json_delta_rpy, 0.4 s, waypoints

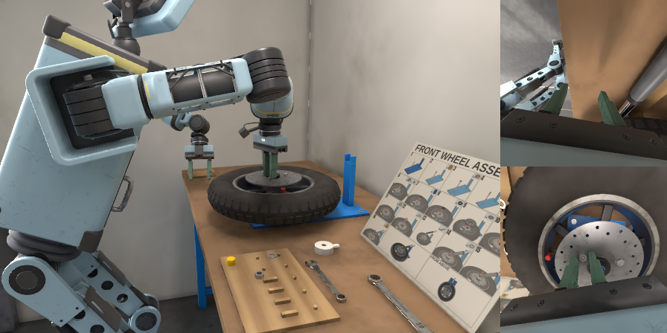R 492 26 155, 0 0 -100, -34 94 0, 20. L 317 359 70, -9 -40 -91, 98 -19 -1, 57. Base. Camera 158 -994 449, 25 94 -25, 96 -26 -2

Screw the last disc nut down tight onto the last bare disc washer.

{"right": {"position": {"x": 0.5, "y": -0.5, "z": -0.3}, "rotation": {"roll": 0.0, "pitch": 0.0, "yaw": 50.6}}, "left": {"position": {"x": 0.6, "y": -0.2, "z": -0.1}}, "base": {"forward": -0.2, "left": -0.2, "turn_left": 0.0}}
